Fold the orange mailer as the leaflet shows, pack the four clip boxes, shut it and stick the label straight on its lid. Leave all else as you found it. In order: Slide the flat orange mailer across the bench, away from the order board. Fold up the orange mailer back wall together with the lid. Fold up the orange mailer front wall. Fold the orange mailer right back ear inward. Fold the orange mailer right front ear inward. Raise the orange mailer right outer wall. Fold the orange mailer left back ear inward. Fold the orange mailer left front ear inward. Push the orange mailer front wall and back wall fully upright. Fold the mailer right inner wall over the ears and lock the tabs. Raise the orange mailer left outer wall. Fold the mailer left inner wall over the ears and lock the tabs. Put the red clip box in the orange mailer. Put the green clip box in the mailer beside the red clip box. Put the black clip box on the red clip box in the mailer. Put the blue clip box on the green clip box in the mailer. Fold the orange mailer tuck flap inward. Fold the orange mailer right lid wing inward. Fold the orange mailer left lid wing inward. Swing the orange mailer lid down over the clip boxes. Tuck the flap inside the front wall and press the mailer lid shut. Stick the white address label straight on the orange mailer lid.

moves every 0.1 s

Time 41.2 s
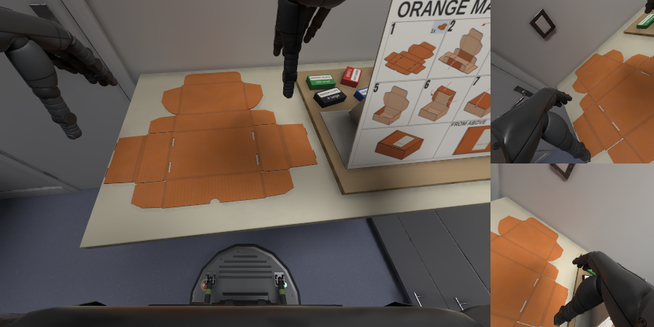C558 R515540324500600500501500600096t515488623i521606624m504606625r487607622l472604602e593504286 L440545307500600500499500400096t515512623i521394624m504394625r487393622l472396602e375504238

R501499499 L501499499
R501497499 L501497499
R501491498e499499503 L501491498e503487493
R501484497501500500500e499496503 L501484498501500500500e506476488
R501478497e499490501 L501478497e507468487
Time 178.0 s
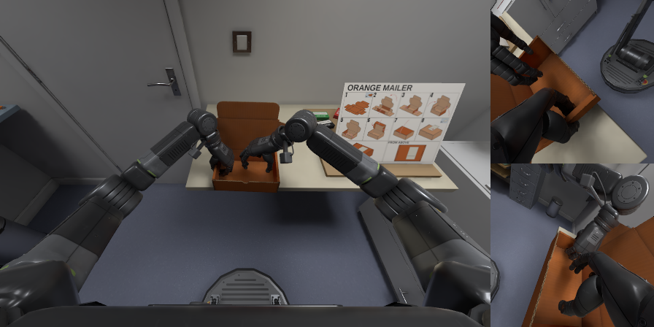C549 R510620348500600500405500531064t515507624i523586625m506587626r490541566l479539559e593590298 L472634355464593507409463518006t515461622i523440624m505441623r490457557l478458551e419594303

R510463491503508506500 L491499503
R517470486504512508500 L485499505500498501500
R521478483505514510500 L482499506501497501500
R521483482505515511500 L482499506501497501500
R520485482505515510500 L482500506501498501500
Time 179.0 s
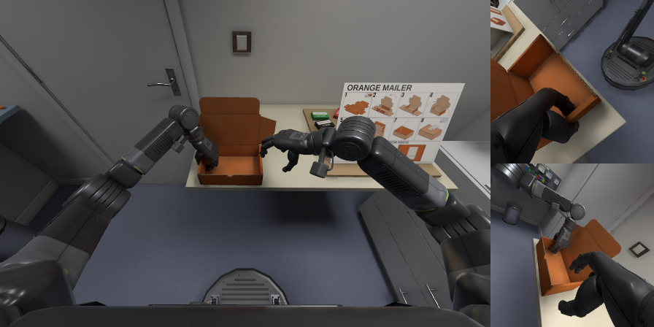C549 R522599338479597516423474559064t515507624i523586625m506587626r490541566l479539560e612589280 L458634361464593504408463512006t515461623i522440624m505441623r489457556l478458551e413592302

hold
R500499499
hold
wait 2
R499500499 L499499498
hold
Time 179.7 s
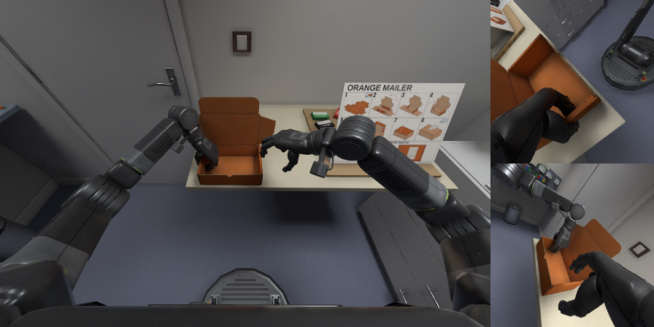C549 R522600338480597516423474558064t515507624i523586625m506587626r490541566l479539560e612589280 L458634361464593504408463511006t515461623i522440624m505441623r489457556l478458551e412592301

hold
hold
R492478495499507499500 Lt502479491i499510497m500509496
R485457490498514498500 Lt500495498i500502499m500502499
R483446488498517498500 Lt500501500i500499500m500499500
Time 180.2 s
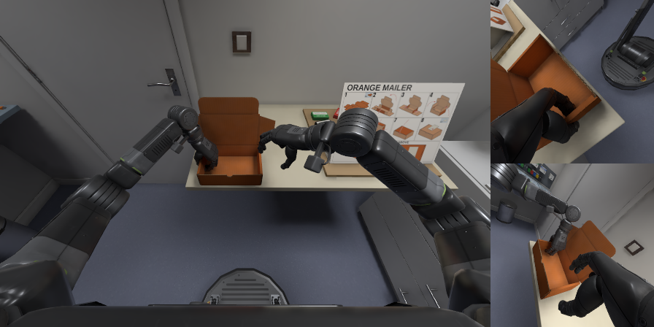C549 R520594337481597516427475563064t515507624i523586625m506587626r490541566l479539560e608587286 L457634361463593504408463511007t515462623i522440625m505441623r489457556l478458551e412592301

R490448487497515499500 L499497499t500501500i500499500m500498500
R511457486496509505500 L500486499t500501500i500498500m500498500
R534469485496502511500 L501474499t500502500i500498500m500497500
R550486487497495514500 L503467499t500510500i500493500m500493501r500501502l500501501
R556498489498492514500 L504465498t500517501i500487501m501487502r501503503l501503503
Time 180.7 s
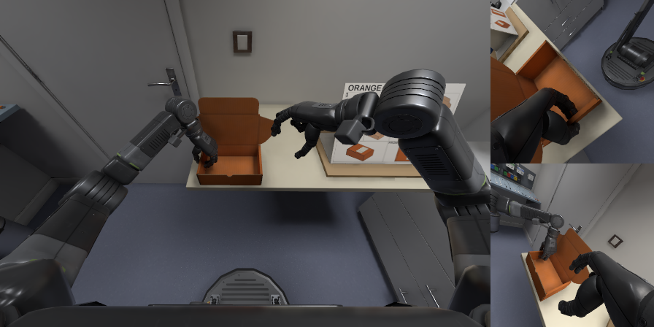C549 R528573330473595512440473575064t515507624i523586625m506587626r490541566l479539560e615580283 L458626360463593505408463511017t515467623i523435625m505436624r489457556l478458551e412589303

R554511492500493510500 L501463495t500514501i501490500r500502506l500501504
R548520495502496505500 L497463492r500500504l501501503e491481505
R539531497505500499500e523491440 L492467485501499498500i501499500r500500503l500499504e480481499
R533539499507504494500e516490448 L488473481502496496500r500500502l501501504e472486491
R527544500508507490500e510491457 L490490489504493492500r500500502l501501504e475499486
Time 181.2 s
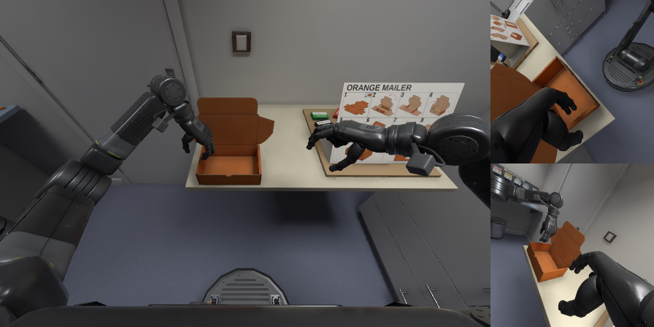C549 R552585328466593517438465570064t515507624i523586625m506587626r490541566l479539560e631577249 L455608355465593506407464508041t514481624i524425625m506425625r490459563l478460557e404581303

R524543500508508489500e505495466 L495505500505490488500t501501500r500500502
R515528500505506492500 L498513506507488487500r500500502
L498511507508488487500r500500502
R500501500 L496503505507487488500
L495495501506486489500
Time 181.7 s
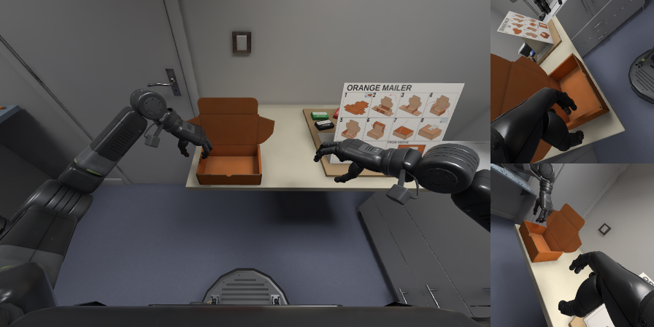C549 R559597329478594526440466573064t515507624i523586625m506587626r490541566l479539560e632576240 L455612357484598512402486485042t515482624i524425625m506425625r490459566l479461560e395587294

L494486497504485489500
L493477494503485489500
L492466491501485489500
L491458488499485489500
L490451485498485489500
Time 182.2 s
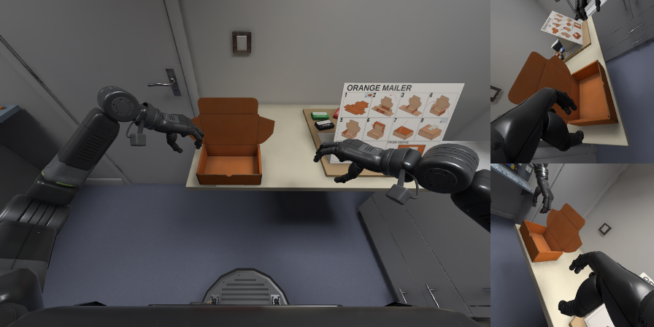C549 R559597329478594526440466573064t515507624i523586625m506587626r490541566l479539560e632576240 L452601355499599514408504461042t515482624i524425625m506425625r490459566l479461560e387587286

L490449484498485489500
L490447484499485489500
L490448485501486489500
L489449485503486489500
L489451486505485490500
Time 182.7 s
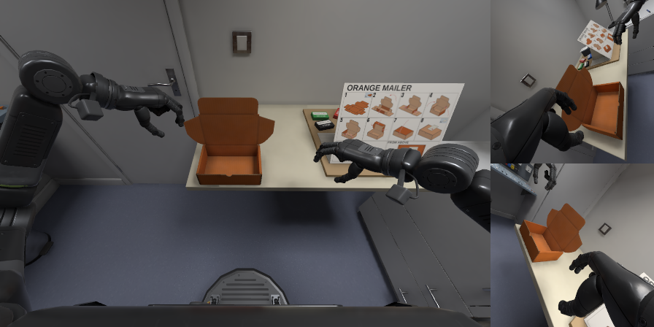C549 R559597329478594526440466573064t515507624i523586625m506587626r490541566l479539560e632576240 L447571346517597516427523436042t515482624i524425625m506425625r490459566l479461560e380579282

L490454488507485491500
L492459490508487492500
L495474493505492495500
L498490498502497498500
L500499501
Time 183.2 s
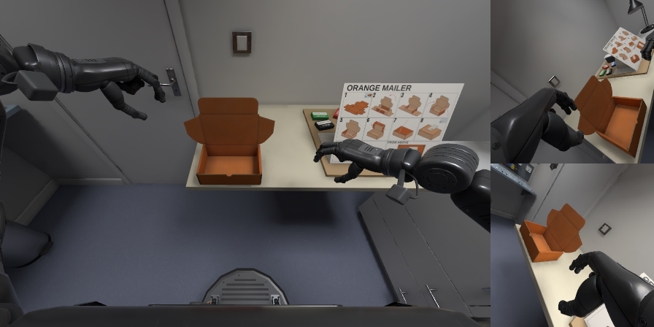C549 R559597329478594526440466573064t515507624i523586625m506587626r490541566l479539560e632576241 L444554342523593529443538427042t515482624i524425625m506425625r490459566l479461560e376575278

hold
hold
hold
hold
L500500501
hold
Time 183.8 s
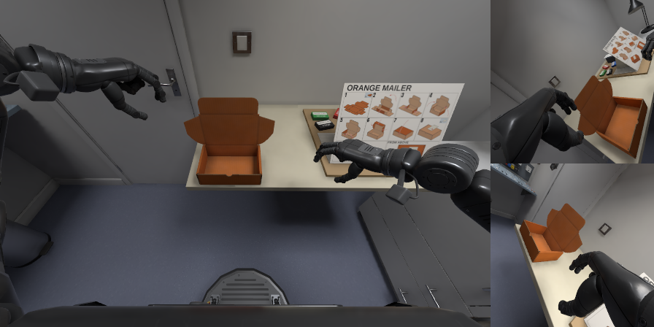C549 R559597329478594526440466573064t515507624i523586625m506587626r490541566l479539560e632576241 L444555343523593529443537427042t515482624i524425625m506425625r490459566l479461560e376575278

hold
hold
hold
Le491487491
Le484475484
Le482470480
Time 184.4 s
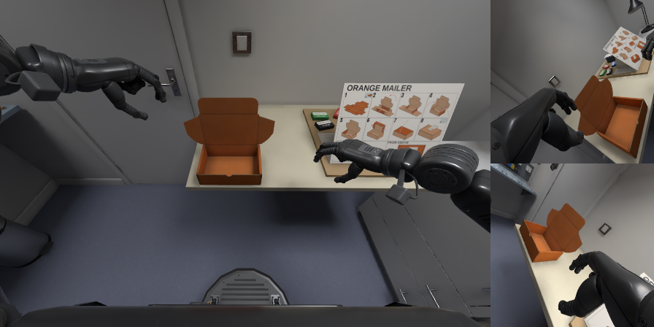C549 R559597329478594526440466573064t515507624i523586625m506587626r490541566l479539560e632576240 L445555343523593529443537427042t515482624i524425625m506425625r490459566l479461560e372570275

L499499499500500500500e486472483
Le489474485
Le491476486
R500499500 Le493479488
Le495482490
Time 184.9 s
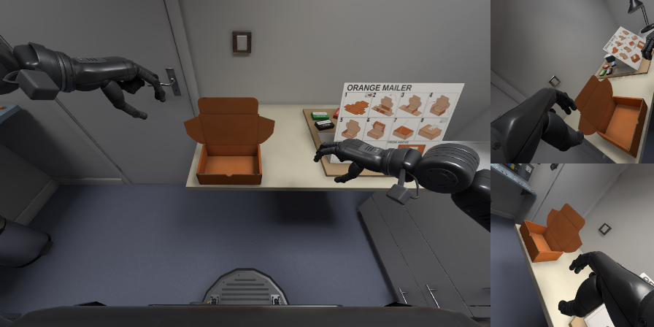C549 R559597329478594526440466573064t515507624i523586625m506587626r490541566l479539560e632576240 L444555343523593529442537427042t515482624i524425625m506425625r490459566l479461560e367556267

Le496482491
Le496482491
Le497485493
Re500501500 Le498487494
Le499487493
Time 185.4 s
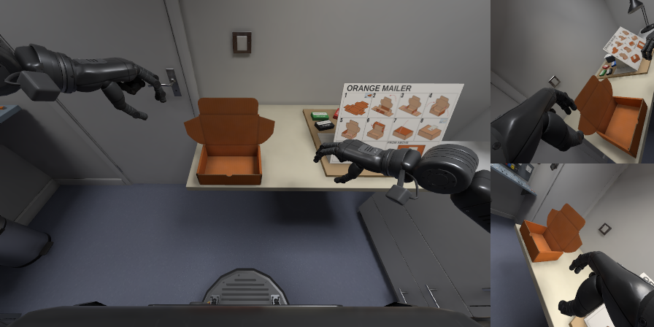C549 R559597329478594526440466573064t515507624i523586625m506587626r490541566l479539560e632576240 L444555343523593529443537427042t515482624i524425625m506425625r490459566l479461560e365548263

Re500501500 Le499487494
Le500487495
Le500489495
Le500488495
Le500489495
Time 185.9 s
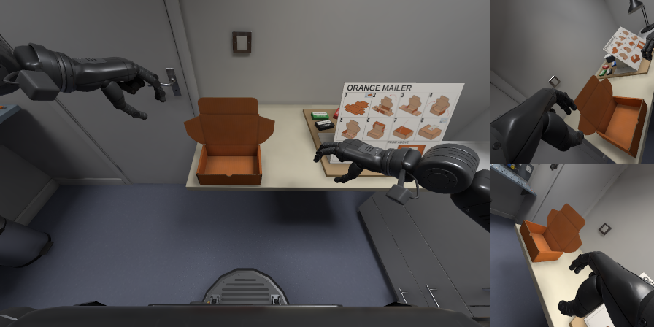C549 R559597329478594526440466573064t515507624i523586625m506587626r490541566l479539560e632577241 L444555343523593529443537427042t515482624i524425625m506425625r490459566l479461560e365542260

Le500489495
Le501487495
Le501487495
Le501489496
hold
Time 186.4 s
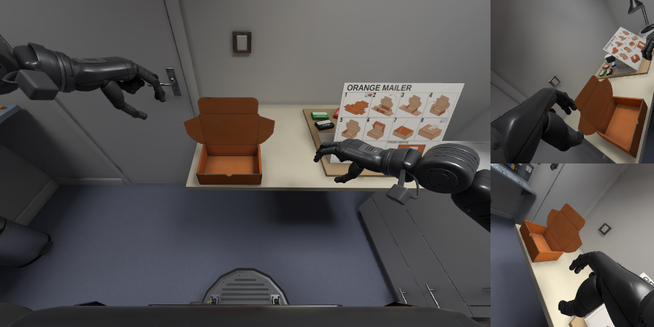C549 R559597329478594526440466573064t515507624i523586625m506587626r490541566l479539560e632576241 L444555343523593529443537427042t515482624i524425625m506425625r490459566l479461560e365536258

hold
hold
hold
hold
B503496498
B508490495
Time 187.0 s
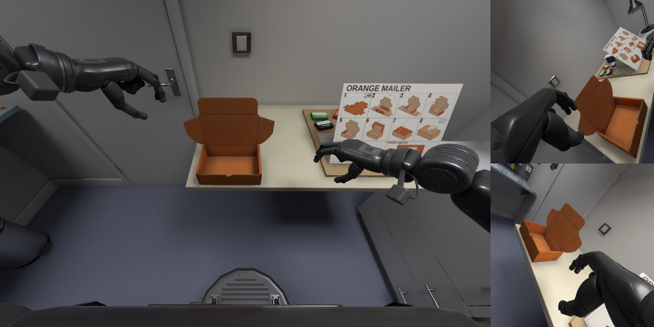C549 R560597329479594526440466573064t515507624i523586625m506587626r490541566l479539560e633576241 L445555343523593529443538427042t515482624i524425625m506425625r490459566l479461560e365536258

B513484492
B517478489
B521472486
L502500502 B525466483
B529461480
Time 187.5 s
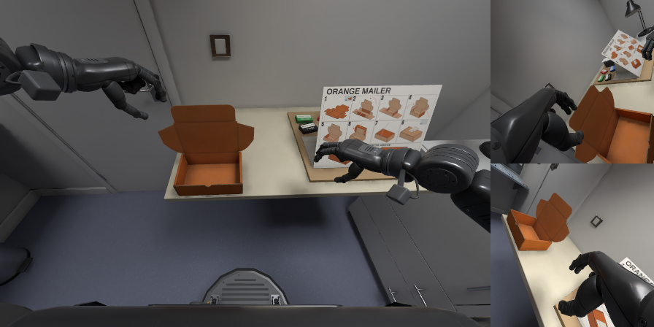C549 R560597329479594526440466573064t515507624i523586625m506587626r490541566l479539560e633576241 L445555343523593529443537427042t515482624i524425625m506425625r490459566l479461560e366535258

B532457478
B535453476
B538449474
B540446472
B542443471
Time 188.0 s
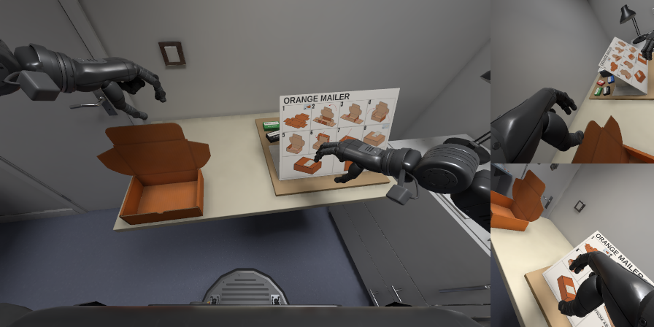C549 R560597329479594526440466573064t515507624i523586625m506587626r490541566l479539560e630576240 L444555343523593529443537427042t515482624i524425625m506425625r490459566l479461560e362536254

B543442471
B543442471
B543441470
B543441470
B542443471
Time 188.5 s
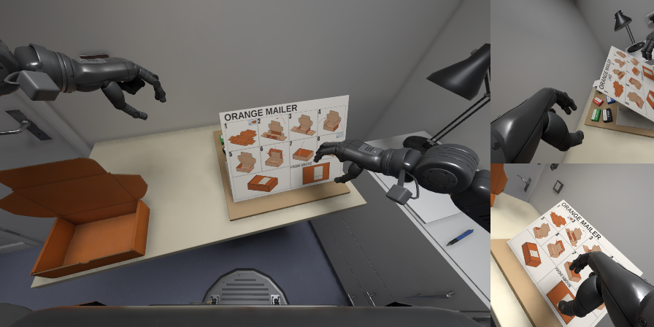C549 R559597329478594526440466573064t515507624i523586625m506587626r490541566l479539560e629576239 L444555343523593529443537427042t515482624i524425625m506425625r490459566l479461560e362536254

B541445472
B540446473
B537449474
B534454476
B532458478
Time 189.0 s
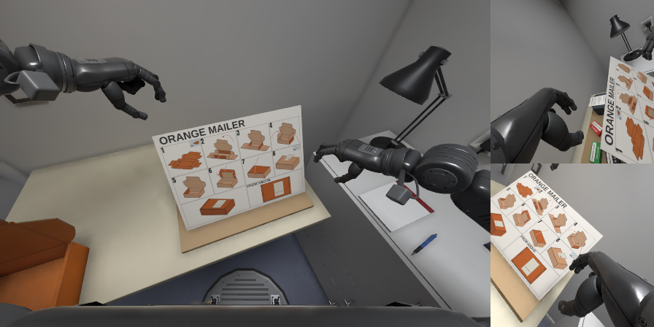C549 R559597329478594526440466573064t515507624i523586625m506587626r490541566l479539560e632576240 L444555343523593529443537427042t515482624i524425625m506425625r490459566l479461560e364535257

B529462481
B524468484
B520473486
B516479489
B512485492
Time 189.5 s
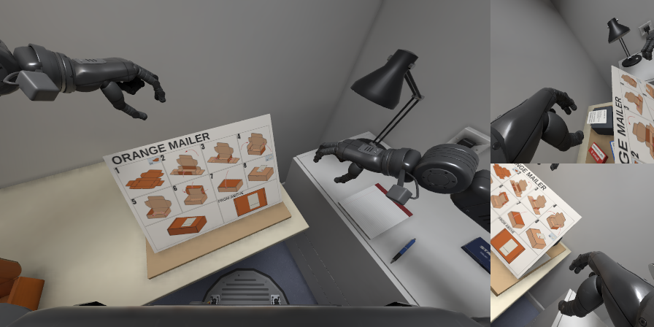C549 R559597329478594526440466573064t515507624i523586625m506587626r490541566l479539560e632576240 L444555343523593529443537427042t515482624i524425625m506425625r490459566l479461560e364536257

B507492496
hold
hold
hold
hold
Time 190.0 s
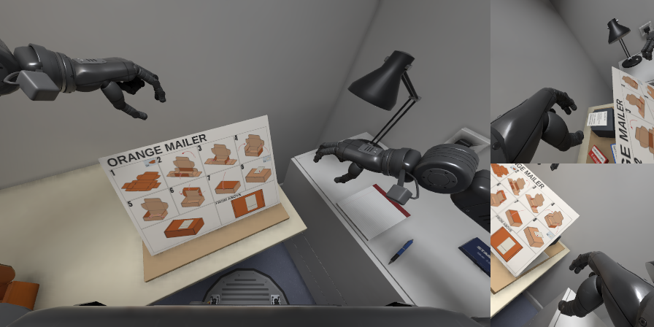C549 R559597329478594526440466573064t515507624i523586625m506587626r490541566l479539560e633576241 L444555343523593529443537427042t515482624i524425625m506425625r490459566l479461560e365536258

hold
hold
hold
hold
hold
L512507518498505504500t500504500i500496500m501495500
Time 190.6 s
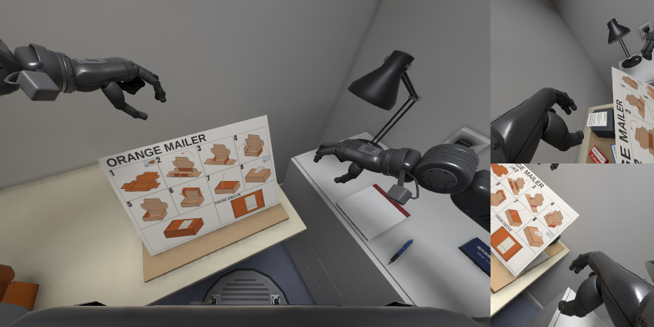C549 R559597329478594526440466573064t515507624i523586625m506587626r490541566l479539560e632576240 L444555343523593529443537427042t515482624i524425625m506425625r490459566l479461560e365536258

L525514537496511509500t500510500i500490500m501490500
L532518548495513512500t500510500i500489500m500489500
L532518548496513512500t500507500
L531518546498514512500e540486554
L527518542499514511500
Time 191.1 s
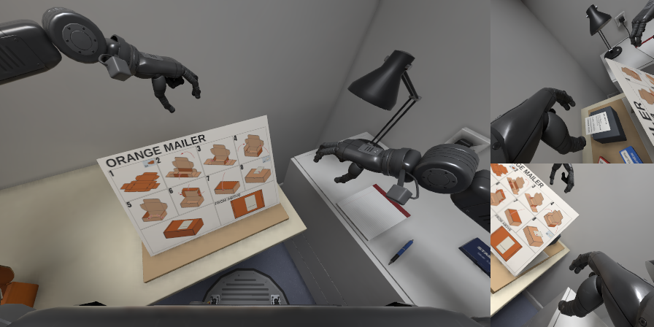C549 R559597329478594526440466573064t515507624i523586625m506587626r490541566l479539560e632576240 L458564364510598519422519440064t515492624i524414625m506414625r490459566l479461560e381525285

L522520537500515511500
L516523531502515510500
L505526520505516508500
L493529509507516506500
L477532495509516503500e483522493
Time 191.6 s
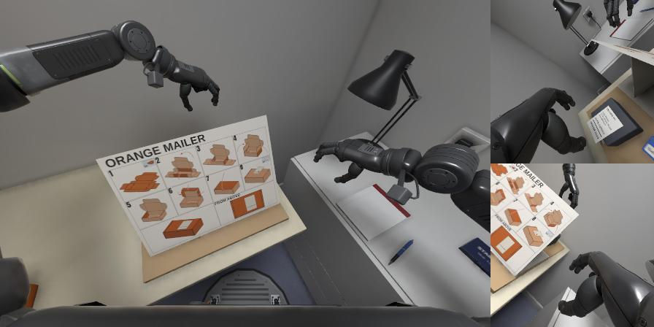C549 R559597329478594526440466573064t515507624i523586625m506587626r490541566l479539560e632576240 L464577378499598522406507465064t515493624i524413625m506413625r490459566l479461560e393531300

L466535486509516502500
L462538484509516501500
L463541488508517502500
L464543493508517504500
L466544496508516504500e488525488
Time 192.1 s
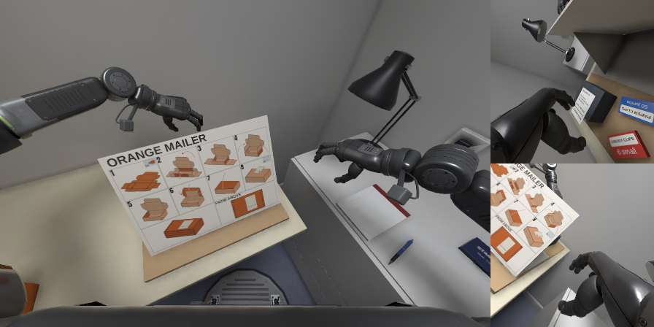C549 R559597329478594526440466573064t515507624i523586625m506587626r490541566l479539560e633576240 L448595373504593535401507493065t515493624i524413625m506413625r490459566l479461560e382547292

L467545497508516504500e492523491
L469542497508516504500
L480525498505511503500
L492510499
hold
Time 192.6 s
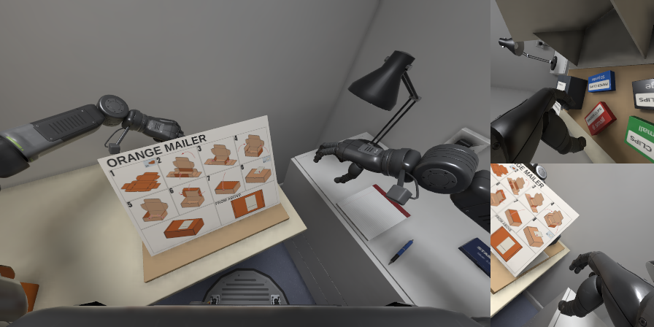C549 R559597329478594526440466573064t515507624i523586625m506587626r490541566l479539560e633577240 L435614372508589545401501517065t515493624i524413625m506413625r490459566l479461560e379556289

hold
hold
hold
hold
L500498499
hold
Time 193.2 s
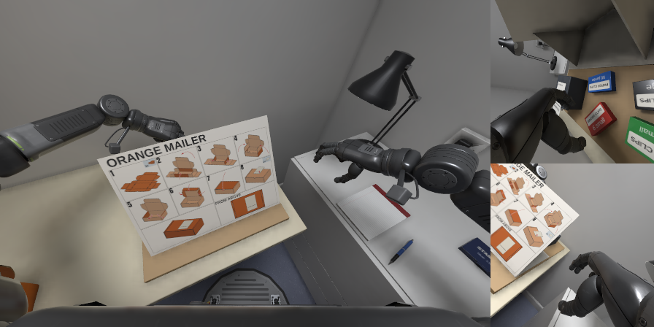C549 R559597329478594526440466573064t515507624i523586625m506587626r490541566l479539560e632577240 L435614372508589544401500517065t515493624i524413625m506413625r490459566l479461560e379556289

hold
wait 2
Le500512499
Le500520497
Le500524495
Le502521498
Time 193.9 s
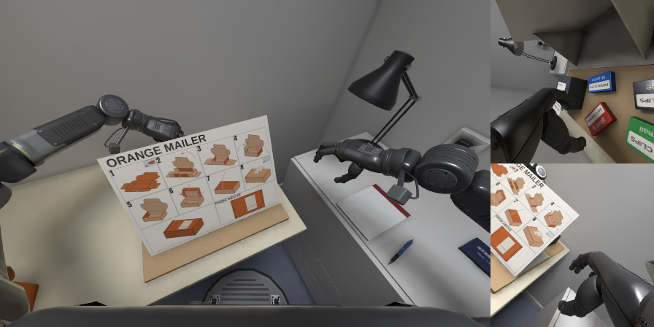C549 R559597329478594526440466573064t515507624i523586625m506587626r490541566l479539560e632576240 L435614372508589545401500517065t515493624i524413625m506413625r490459566l479461560e379562288

Le503521498
Le504522498
Le505522498
Le506522498
Le508523499
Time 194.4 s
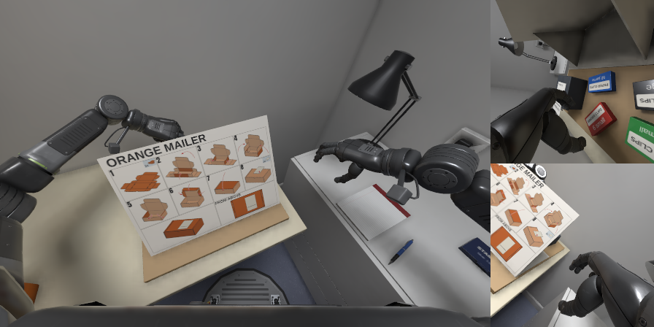C549 R559597329478594526440466573064t515507624i523586625m506587626r490541566l479539560e632576240 L435613372508589545401500517065t515493624i524413625m506413625r490459566l479461560e381573287

Le510524499
Le511524500
Le513524500
L500500499e515524501
Le517524502
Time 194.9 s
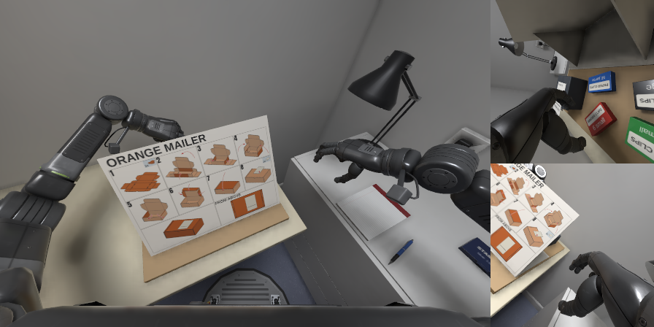C549 R559597329478594526440466573064t515507624i523586625m506587626r490541566l479539560e632576240 L435614372508589545401500517065t515493624i524413625m506413625r490459566l479461560e388586287

Le519524503
Le521522503
Le523521504
Le523519505
hold
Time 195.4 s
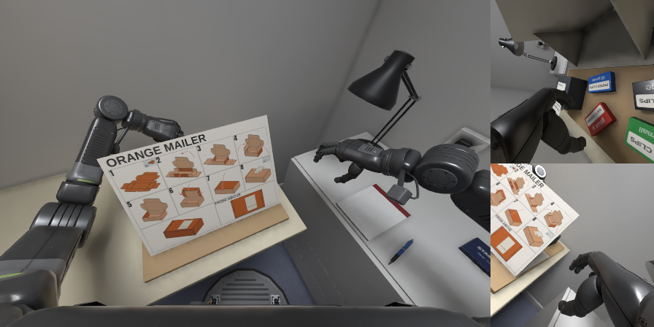C549 R559597329478594526440466573064t515507624i523586625m506587626r490541566l479539560e632577240 L435614372508589545401500517065t515493624i524413625m506413625r490459566l479461560e399598289

hold
hold
hold
L500511499
L500523500
